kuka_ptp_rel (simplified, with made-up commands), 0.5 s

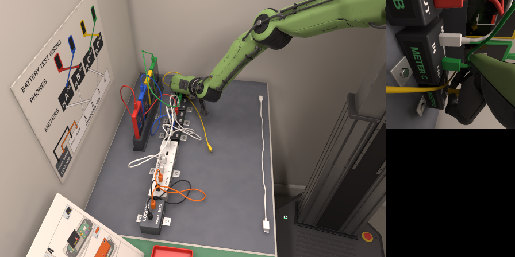R joints -43 46 44 -53 82, -184 -709 37, -81 -15 -56, 11 -99 11, 0, tips 14 37 105, 19 56 109, 7 45 63, -10 43 56. Torso joints 852. Base. Camera 749 -415 824, -66 -18 -73, -26 96 0

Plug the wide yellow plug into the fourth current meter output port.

PTP_REL {A1 -0.66, A2 -0.13, A3 1.72, A4 -1.26, A5 0.62}
SET_thumb({thumb_x -1.2, thumb_y -6.5, thumb_z 5.2})
SET_index({index_x -1.6, index_y 8.3, index_z 6.2})
SET_middle({middle_x 0.0, middle_y 0.3, middle_z 2.9})
SET_ring({ring_x 0.0, ring_y -1.0, ring_z 3.0})
